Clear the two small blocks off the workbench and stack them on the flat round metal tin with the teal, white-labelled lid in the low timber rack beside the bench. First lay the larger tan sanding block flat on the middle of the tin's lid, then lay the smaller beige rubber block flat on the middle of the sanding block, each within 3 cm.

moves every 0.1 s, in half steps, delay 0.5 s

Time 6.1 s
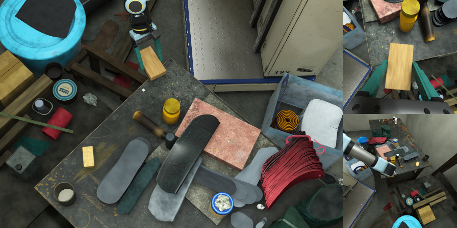C567 R511870455521590463413500451060e560757512

R442568520501536502500
R444568519499536503500e463546483
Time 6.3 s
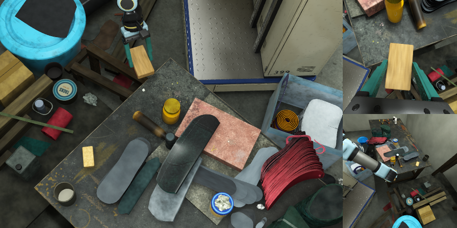C567 R503875458516590460407501464060e556759511

R447568517498536501500
R447570517500536500500
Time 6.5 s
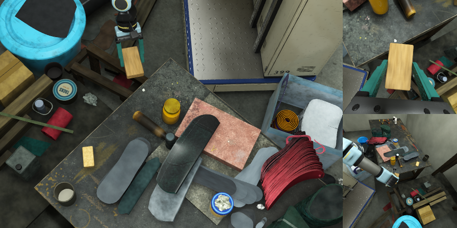C567 R495882460510590458403501477060e551763510

R447570517500536500500
R448572514499536503500
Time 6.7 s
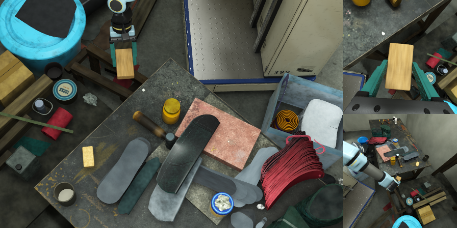C567 R488889463505590457400501491060e546767508

R448572514499536503500
R449572513500536500500
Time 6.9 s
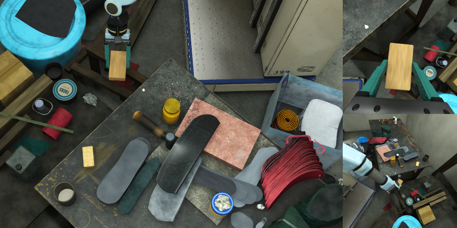C567 R482897465498590457400500505060e542772507

R449572513500538500500
R451572512498536501500e473570487
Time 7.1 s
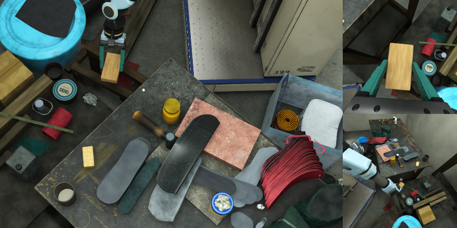C567 R476905466493590458402501519060e538778505

R450572510498536501500
R450572510501534502500
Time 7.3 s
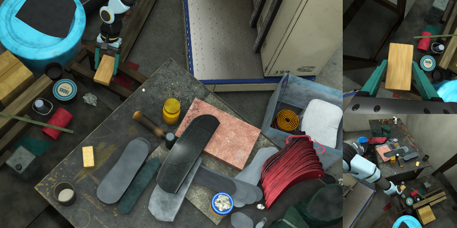C567 R470914468486590459405500532060e533784504

R450570508501528502500
R457562506498520501500
